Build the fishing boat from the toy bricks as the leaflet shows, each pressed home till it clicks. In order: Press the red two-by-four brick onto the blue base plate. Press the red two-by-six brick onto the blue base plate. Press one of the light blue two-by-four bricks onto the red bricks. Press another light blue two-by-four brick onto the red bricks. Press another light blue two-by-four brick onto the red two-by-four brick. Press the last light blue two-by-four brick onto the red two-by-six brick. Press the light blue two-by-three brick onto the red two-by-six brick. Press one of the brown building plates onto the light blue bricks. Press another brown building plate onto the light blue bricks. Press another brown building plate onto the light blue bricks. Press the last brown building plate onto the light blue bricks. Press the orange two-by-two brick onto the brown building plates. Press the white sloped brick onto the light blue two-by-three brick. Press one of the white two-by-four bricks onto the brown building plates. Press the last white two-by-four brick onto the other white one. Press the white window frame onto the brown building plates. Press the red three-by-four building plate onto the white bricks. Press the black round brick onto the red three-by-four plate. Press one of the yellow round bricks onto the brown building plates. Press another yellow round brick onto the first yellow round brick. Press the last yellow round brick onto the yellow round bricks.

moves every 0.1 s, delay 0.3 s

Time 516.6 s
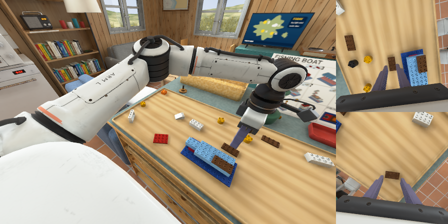C541 R618593247500600501599500487061e622520172 L567593315500600500433500426029e493521326

L499508501
L499516501
L499522500
L499523500
L499519501e500506501
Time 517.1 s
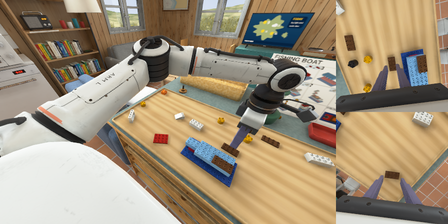C541 R618592247500600500599500487061e622520172 L567594315500600500433500426029e493521326

L500511500
L501505500
hold
hold
